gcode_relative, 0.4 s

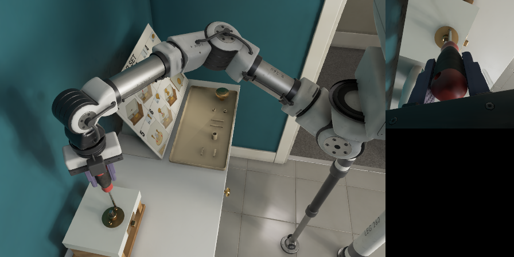R 780 203 288, 1 1 -100, -83 -55 -1, 33. Base. Camera 492 546 926, 13 -63 -76, -98 -19 -1

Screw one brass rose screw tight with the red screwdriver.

G91 G1 X0.3 Y-0.1 Z2.4 A0.1 B0.5 C-38.9 S23.9
